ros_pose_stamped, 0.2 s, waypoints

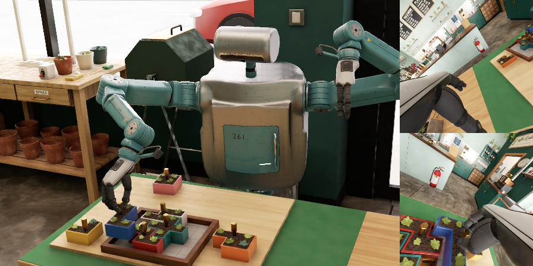R 649 -320 124, 15 6 -99, 79 -61 8, 6, tips 15 34 124, 23 57 126, 6 54 124. L 383 299 344, 1 0 -100, -100 -1 -1, 96, tips 15 12 123, 21 -106 124, 4 -106 125. Base. Camera 1916 227 861, -91 -21 -36, -21 98 -6
right_pose: {position: {x: 0.6489, y: -0.3202, z: 0.1237}, orientation: {x: 0.892, y: 0.444, z: 0.081, w: 0.005}}
right_gripper: {position: 0.0064}
right_thumb: {thumb_x: 0.0153, thumb_y: 0.0337, thumb_z: 0.1238}
right_index: {index_x: 0.0233, index_y: 0.0565, index_z: 0.1257}
right_middle: {middle_x: 0.0059, middle_y: 0.0537, middle_z: 0.1244}
left_pose: {position: {x: 0.3829, y: 0.2993, z: 0.3437}, orientation: {x: -0.711, y: 0.704, z: -0.004, w: 0.002}}
left_gripper: {position: 0.0960}
left_thumb: {thumb_x: 0.0152, thumb_y: 0.0120, thumb_z: 0.1231}
left_index: {index_x: 0.0212, index_y: -0.1057, index_z: 0.1242}
left_middle: {middle_x: 0.0041, middle_y: -0.1062, middle_z: 0.1253}
base: {forward: 0.0000, left: 0.0000, turn_left: 0.000}

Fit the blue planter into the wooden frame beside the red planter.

right_pose: {position: {x: 0.6491, y: -0.3192, z: 0.1167}, orientation: {x: 0.892, y: 0.444, z: 0.082, w: 0.006}}
right_gripper: {position: 0.0000}
right_thumb: {thumb_x: 0.0173, thumb_y: 0.0517, thumb_z: 0.1178}
right_index: {index_x: 0.0216, index_y: 0.0443, index_z: 0.1207}
right_middle: {middle_x: 0.0059, middle_y: 0.0497, middle_z: 0.1234}
left_pose: {position: {x: 0.3827, y: 0.2994, z: 0.3439}, orientation: {x: -0.711, y: 0.704, z: -0.004, w: 0.002}}
base: {forward: 0.0000, left: 0.0001, turn_left: 0.000}
